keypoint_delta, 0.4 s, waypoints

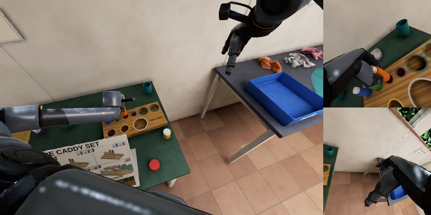R 220 235 382, 0 100 0, 28 0 96, 96, tips 17 -13 122, 29 106 123, 6 107 125, -18 107 121. L -238 611 476, 0 100 -1, 37 -1 -93, 25, tips 17 -26 123, 25 -67 124, 6 -67 124, -14 -42 57. Base. Head 16 52. Camera 731, 0 79 62, 100 0 0

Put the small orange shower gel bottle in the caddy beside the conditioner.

R500500500t500500500 L501513499494500513504500488t500490497i499505499m500506498r500501501 B500500500
